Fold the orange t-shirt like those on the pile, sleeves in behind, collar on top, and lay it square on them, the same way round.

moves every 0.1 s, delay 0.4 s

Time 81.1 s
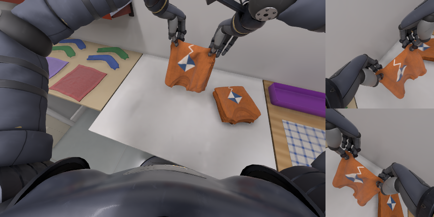C559 R546562347486599508525496597000t517547621i520561627m503554624r488550621l472552610e619522282 L514562363514599493435504424000t516455621i523440626m503440626r487446622l472445609e419533318

R517500497500487500500 L513500482500487500500
R517500497500487500500 L514500482500488500500r500501499
R516500498500488500500 L514500483499488500500
R516500498500488500500 L514500483499488500500
R515500498500488500500 L514499483500488500500
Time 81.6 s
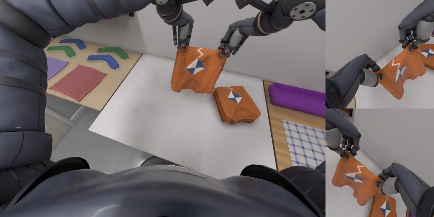C559 R556562345485599504502496600000t517547621i520562627m503554624r488550621l472552610e628529271 L521562353516599496455504411000t514455621i515439625m502441626r487446622l472445609e423528318

R514499498500489500500 L514499483500488501500
R514499497500489500500 L514500483500489501500
R513500498500489500500 L514500484500489500500
R512500498500489500500 L514500485500489500500
R511500498500489500500 L513500485500490500500e525489495
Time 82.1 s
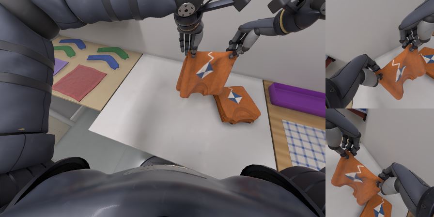C559 R564562344484599501479496598000t517547621i520562627m503554624r488550621l472552610e632535263 L529562344517599500476504403000t514455621i516439626m502441626r487446622l472445609e434522319

R511500498500490500500 L513500485500490500500e524487493
R511500498499491500500 L513499486500490500500e524486491
R510499498499491500500 L513500487500491500500e523490492
R509499498500491500500 L512500488500492500500
R508500498500492500500 L511500489499492500500
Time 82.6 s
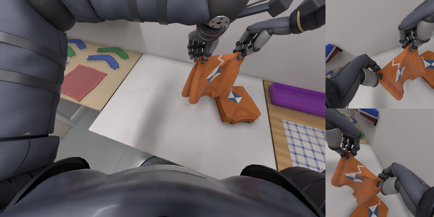C559 R571562342484599497460496591000t517547621i520562627m503554624r488550621l472552610e634538259 L537562336516599503496504400000t514455621i516439626m503441626r487446622l472445609e447517317

R507500498500493500500 L510499490500492500500
R507500499500493500500 L510500490500493500500
R506500499500494500500 L509500490500494500500
R505500498500494500500 L508500491500494500500
R505499498500494500500 L508500493500494500500
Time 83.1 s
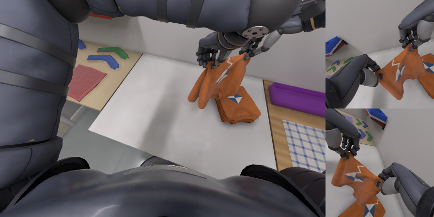C559 R576562341485599494445496583000t518547621i520562627m503553623r488550621l472552610e634539258 L543562329515599505513503401000t514455621i516439626m503441626r487446622l472445609e459513313

R505499499500495500500 L507500493500495500500e513493492
R504500500500497500500 L505499495500497500500e509491492
R501500499 L502499497
hold
hold
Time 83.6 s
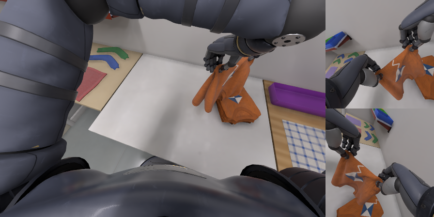C559 R579562340485599493436496576000t518547621i520562627m503553623r488550621l472552610e635540258 L548562324515599507524504403000t514455621i516439626m503441626r487446622l472445609e468512310

hold
hold
hold
L500500500500499500500 B500500497
B500500486
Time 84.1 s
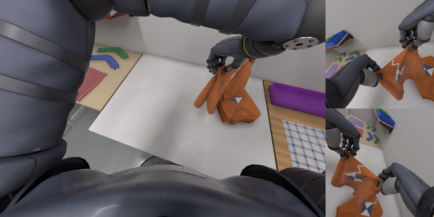C559 R580562340485599492434496575000t518547621i520562627m503553623r488550621l472552610e635540258 L550562323514599508527504404000t514455621i516439626m503441626r487446622l472445609e470510308

B500500469
R502499499 B500500453
L503499498 B500500441
R503500498 B500500434
B500500431
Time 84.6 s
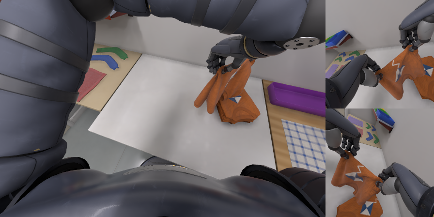C559 R580562340486599492434496575000t518547621i520562627m503553623r488550621l472552610e635540258 L550562323514599508528503404000t514455621i516439626m503441626r487446622l472445609e471510308

L499500499 B500500433
B500500439
B500500450
B500500464
R498499501500500499500 B500500480
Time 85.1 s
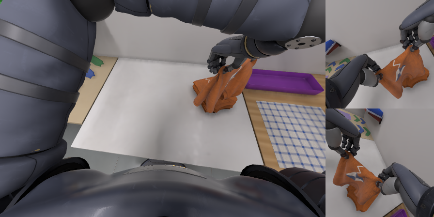C559 R581562340485599492434496575000t518547621i520562627m503553623r488550621l472552610e634540258 L550562323514599508528504404000t514455621i516439626m503441626r487446622l472445609e471510308

R497499501 L497500501
hold
R498500501
hold
hold
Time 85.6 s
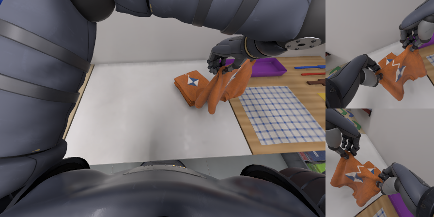C559 R581562340485599493434496575000t517547621i520562627m503553623r488550621l472552610e634540258 L550562323514599508528504404000t514455621i516439626m503441626r487446622l472445609e470510308

hold
L499499500
hold
hold
hold
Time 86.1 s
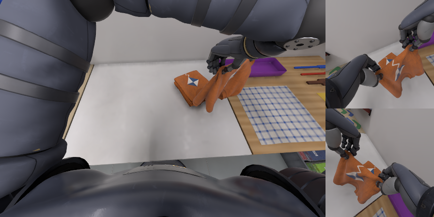C559 R580562340486599492434496575000t517547621i520562627m503553623r488550621l472552610e634540258 L550562323514599508528504404000t514455621i516439626m503441626r487446622l472445609e471510308

hold
hold
hold
hold
hold
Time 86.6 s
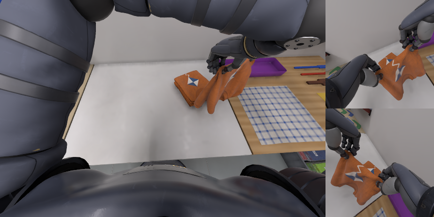C559 R580562340486599492434496575000t517547621i520562627m503553623r488550621l472552610e635540258 L550562323514599508528504404000t514455621i516439626m503441626r487446622l472445609e471510308

hold
R499503499500501500500 L499503501500501500500
R499507499500502500500 L498507501500502500500
R499509500 L498509502
R499510502 L498510502
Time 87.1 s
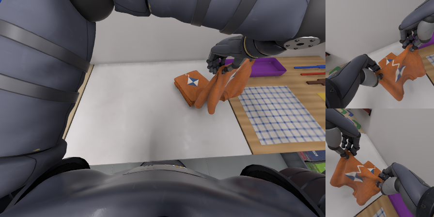C559 R581562340486599492434496575000t517547621i520562627m503553623r488550621l472552610e635540258 L550562323514599508528504404000t514455621i516439626m503441626r487446622l472445609e471510308

R499511503 L498511502499500500500
R499511503499500499500 L498511503
R498511503 L498511504
R497511504 L498511504499500499500
R497510506499500499500 L497510506
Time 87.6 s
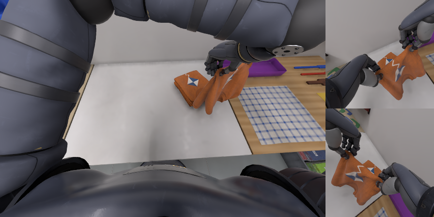C559 R580566340486599493435496576000t517547621i520562627m503553623r488550621l472552610e635541257 L549566324514599508526504403000t514455621i516439626m503441626r487446622l472445609e470512310

R496510508 L496510508499500500500
R495510510499500499500 L494510510498500500500
R494509513499500498500 L493509512498500499500e490513509
R492508515498500498500 L492508515498500499500e489518511
R491509515498500498500 L491510515497500500500
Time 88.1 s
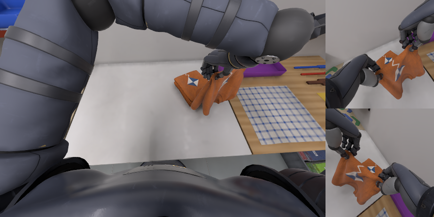C559 R579572342487599491435498576000t517547621i520562627m503553623r488550621l472552610e634542259 L548572326515599506526502403000t514455621i516439626m503441626r487446621l472445609e468515312

R492510515498500498500 L491510515497500499500
R493511514498501498500 L492511514498500499500
R492511514 L492512514498500499500
R492512514498500498500 L492512514497500499500e490516507
R492513515e490497517 L492512515497500500500e491521508
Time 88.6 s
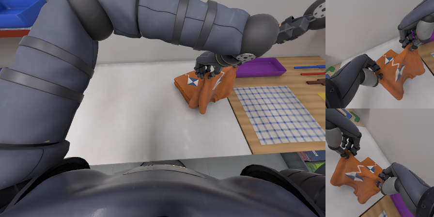C559 R576577349490599488435502576000t517547621i520562627m503553623r488550621l472552610e632541267 L545577333516599502526498403000t514455621i516439626m503441626r487447621l472445609e464522316

R491513515498500498500 L492513515497500500500e490520507
R492512514498500498500 L492514514498500499500e490514505
R492513514498500498500 L492513514498500499500
R492513514498500498500 L492513514497500499500
R492514515498500498500t503528484 L491513515497500499500
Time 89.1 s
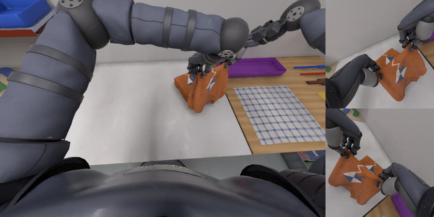C559 R572584357493599484435507576000t517547621i520562627m503553623r488550621l472552610e627541277 L541583341517598497526492404000t514455621i516439626m503441626r487447621l472445609e458529320

R492514515498500498500 L491514515497500499500
R492513515498500498500 L492514514497500499500
R492513514498500498500i500472489 L492513514497500499500
R492513514498500498500 L492512514497500499500
R493512513498500498500i500472488m502492496 L493513513497500499500
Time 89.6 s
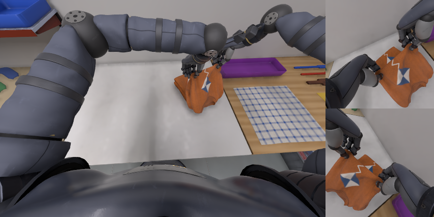C559 R568591365496598480436513575000t517547621i520562627m503553623r488550621l472552610e621541286 L537591348519598492525487404000t514455621i516439626m503441626r487447621l472445609e453536322

R493512513498500497500t503529483r500499500l500499500 L492512514497499499500
R493512513498500497500 L492512513497500499500
R492512513498500498500 L493511512497500499500
R493511512498501498500 L493511512497500499500
R494510512498500498500 L494511512497500499500
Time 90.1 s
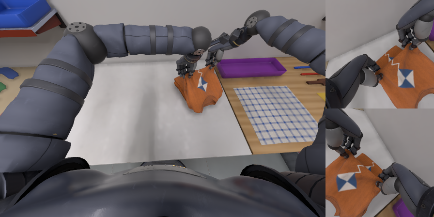C559 R564598372500597476436518574000t517547621i520562627m503554624r488550621l472552610e613543295 L533598356520597486525481405000t514455621i516439626m503441626r487447621l472445609e450542323

R494510511498500498500 L494510511497500500500e499503500
R493510511498500498500 L494510511497500500500
R494509510498500498500 L494509510498500499500
R495508510498500498500 L494509509498500499500
R495507509499500498500 L494507509
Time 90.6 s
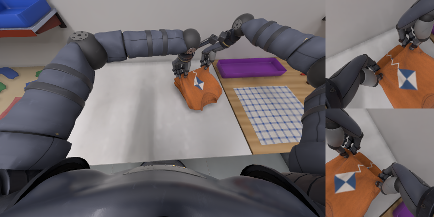C559 R560604379504596472437524574000t518547622i520562627m505554624r488550621l472552610e604546303 L529604362522596480525475406000t514455621i516439626m503441626r487447621l472445609e447547324

R496507508499500498500 L495507508498500500500
R496506507 L496507507
R496506507499500499500 L497506507498500499500
R497505506499500499500 L496505507
R497504505499500499500 L496504505
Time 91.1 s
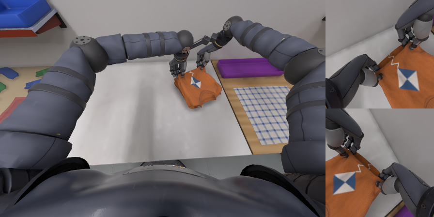C559 R557609384507594468438529573000t518547622i520562627m505554624r488550621l472552610e595549309 L526609368523594476524471407000t514455621i516439626m503441626r487447621l472445609e447549324

R498502503 L498502503
hold
L500500499499500500500
hold
hold
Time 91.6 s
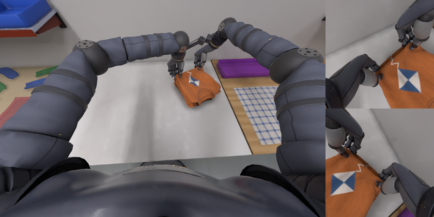C559 R555612388509594466438532572000t518547622i520562627m505554624r488550621l472552610e588551312 L524612371524593474524468408000t514455621i516439626m503441626r487447621l472445609e447552324

hold
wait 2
R501500501499501502500 L500500500502499499500
R501501502499501504500 L499500501503498497500
R500502503499501505500 L498502502503499496500
R499503503499501505500 L498503502503499496500
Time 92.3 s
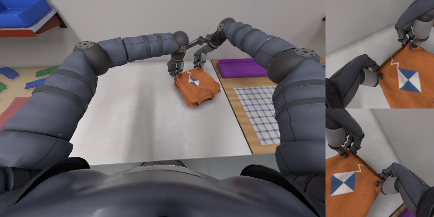C559 R555613388509594466439532572000t518547622i520562627m505554624r488550621l472552610e587551313 L524612371524593473524467409000t514455621i516439626m503441626r487447621l472445609e447552324

R499504504499502504500 L498503503504498497500
R500504505499502504500 L498503504503499497500
R499503505499501503500 L498504504502499498500
R498504505 L498504505
R499503504 L498504505
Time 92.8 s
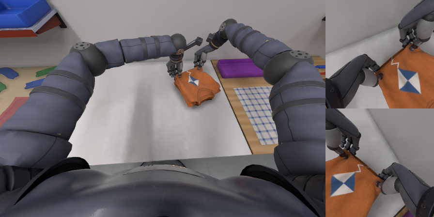C559 R555613389502593465438529573000t518547622i520562627m505554624r488550621l472552610e586553313 L524613372529593478524470408000t514455621i516439626m503441626r487447621l472445609e444553324

R499503503 L499503504
R500502503 L500502502
L500502502
hold
R500501501
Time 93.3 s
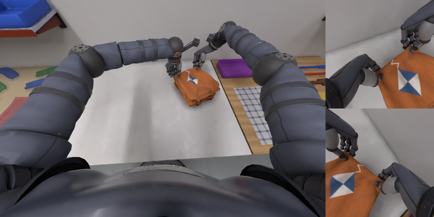C559 R554615391497593463438527573000t518547622i520562627m505554624r488550621l472552610e580556315 L523615375532593481525473407000t514455621i516439626m503441626r487447621l472445609e442555324

hold
hold
R500500501t502528483 L499500501
R500499501t501520489i499478491m500495497r500503500l500503500 Lt504480490i504519493m502508496r500499500l500498500
Rt498501499i500490496m500502500r500508500l500508500 Lt502498499i504509497m502502498r500495500l500494500
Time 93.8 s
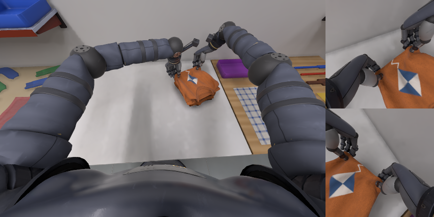C559 R554616392498593463438527573000t518547622i520562627m505554624r488550621l472552610e578556316 L523615376532593481525473407000t514455621i516439626m503441626r487446622l472445609e443555324

R499499501t497489502i501496498m500505501r500508500l500507500 L499499501t500511502i503501499m501498499r500492500l500493500
R499499502t497482503i502502498m500511501r500512500l500513500 L499499501501500500500t499517503i501496499m500495499r500491500l500493500
R499498502501500501500i501499499m500508502r500505500l501506500 L499498502i501497500m500497500r500495500l500495500
R499498501t498483501i500508499m500511500r500509500l501508500 Lt499515501i501492500m500493500r500493500l500492500
R500497501t500495500i500504500m500504500r500504500 L500497501t500506500i501496500m500496500r500496500l500494500
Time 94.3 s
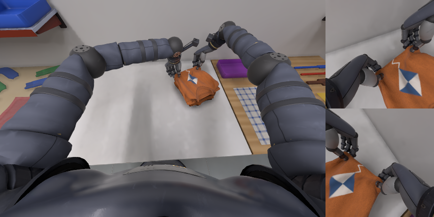C559 R554616392498593463438527573000t518546622i520562627m504554624r488554621l472556610e577556316 L523615376532593481525473407001t516456622i520440626m504440626r487444622l472442609e442555324

R499497501t500494500i499508500m500506500r500509500l500508500 L500497501501500500500t500505500i500494500m500493500r500493500l500492500
R498496501501500501500t501499500i500504500r500505500l500505500 L499496501m500496500
R499495501t500495500i500507500m500506500r500507500l500507500 L499495501502500500500t500504500i500494500m500494500r500494500l500494500
R500493501502500501500t500497500i500504500m500503500r500503500 L500493501502500501500
R500490500502499502500t500495500i500505500m500505500r500505500l500506500 L500490500503500501500t500505500i500495500m500495500r500495500l500495500e498490500
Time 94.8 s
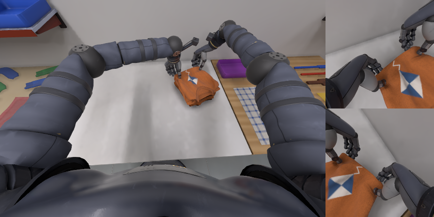C559 R554614393497593464438526574026t515525624i521566625m504567625r488566621l473567610e576556316 L523614377532593482525474407027t515475624i521433625m504433625r487433622l472431609e442555324

R501487499503500503500e517491497 L500486499504500501500
R501484498504500503500t500495500i500504500m500505500r500505500l500504499 L500483498504500501500t500504500i500496500m500496500r500496500l500496500
R501481497504500503500i500503500 L501482497505500501500t500504500i500496500m500497500r500496500l500497500
R502481496504500504500t500496500i500504500m500504500r500504500l500504500 L502481495505500502500t500504500i500496500m500496500r500496500l500496500
R503482495504500504500 L503482495505500502500m500498500
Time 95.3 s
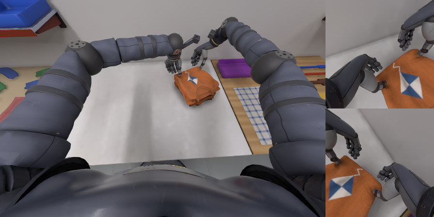C559 R553610394494594467436522574039t515520624i521574625m504574625r487574621l473577610e579554316 L522610377531594486525478406039t515480624i521426625m504426625r487426622l472423609e441552324

R503484495503500503500 L503484495504501501500
R503487495502500502500 L503488495504501501500
R501493497501500502500 L501493496
R500498499501500501500
hold
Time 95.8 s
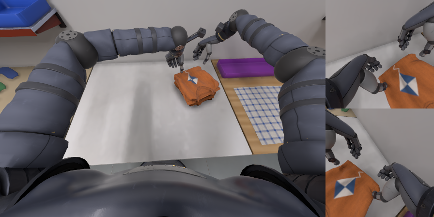C559 R554601392489596474436513575049t515515624i521579625m504579625r487579621l473582609e591549311 L523601376528596495526487404049t515485624i521421625m504421625r487420622l472418609e441546324

hold
R504500499500501500500t500496500i500504500m500503500r500504500l500503500 L499500496500499500500t500504500i500496500m500496500r500496500l500496500
R507500498501502500500m500504500l500504500 L497500492500498501500
R510500497 L496500489500498501500
R511501496501502499500 L495500487500498501500
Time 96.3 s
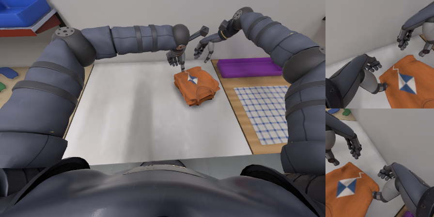C559 R555598391487596476435510576049t515515624i521579625m504579625r487580621l473582610e595548309 L524598374528596497525490404050t515485624i521421625m504421625r487420622l472418609e440544323

R513501496501503499500 L494501486501497502500e495493499
R514501496502503500500 L494502484501497502500
R515503495502503500500 L495503483500497502500
R516504494502503499500 L495504482500497502500
R516504494502504499500 L496505481501496502500
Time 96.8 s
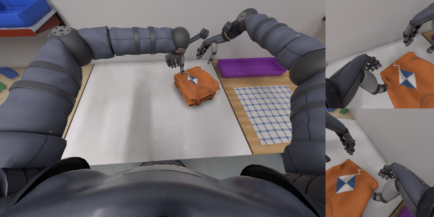C559 R559599390487597478438509578057t514511624i521583625m504583625r487583621l472586609e598548307 L521598370526596498529491405057t515489624i521417625m504417625r487416622l472414609e438543323

R516505493502504499500 L496505480501496502500
R516506492502503499500 L497506479500497503500
R516507491503503500500 L498507480500497503500
R516508490503504500500e518499485 L499508480500496503500e507498500
R516508490503504499500 L500509479501496503500
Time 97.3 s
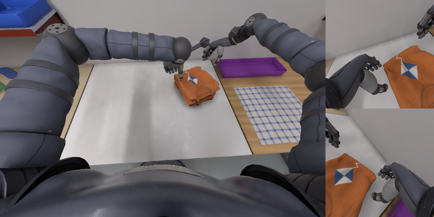C559 R568601388487598482443507582057t514511624i521583625m504583625r487583621l472586609e607549301 L519601360523597502535494407057t515489624i521417625m504417625r487416622l472414609e437542323

R516509490503503499500 L501509478501497503500
R515511489503503499500 L502511478501497503500
R514512490503503499500 L503514480501497503500
R512513490503502499500 L503514483501497503500
R510513491502502500500 L503514486500498502500
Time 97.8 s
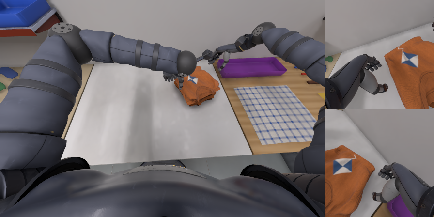C559 R576604383487599489449503586057t514511624i521583625m504583625r487583621l472586609e615549293 L518604349518598505542497409057t515489624i521417625m504417625r487416622l472414609e440542323

R507513493501503500500 L503514489500498501500
R503512495 L503514492500498500500
R502513495500502500500 L503513494500498500500
R501512496500502500500 L503513496500498500500
R501511497 L503513497e508505499
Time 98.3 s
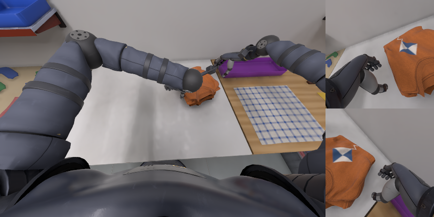C559 R583612378488599494454499589057t514511624i521583625m504583625r487583621l472586609e622552285 L519612339513599507546500411057t515489624i521417625m504417625r487416622l472414609e447547324

R500509498500501500500 L502512498500499500500
R500508498500501500500 L501509499500499500500
R498505498 L502505500
R497501498 L503501501
R496500497 L504500502
